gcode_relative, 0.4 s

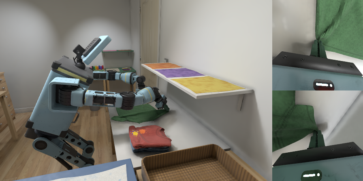R 776 -90 32, 65 2 -76, 58 63 51, 3. L 643 183 16, 4 -10 -99, -99 -10 -3, 3. Base. Camera 238 -1144 598, 24 92 -33, 97 -25 -1

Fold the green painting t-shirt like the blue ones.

T1 G91 G1 X0.0 Y0.0 Z0.0 A0.0 B0.0 C0.0 S3.8
T2 G91 G1 X2.6 Y1.1 Z6.0 A0.2 B-1.1 C0.0 S4.1
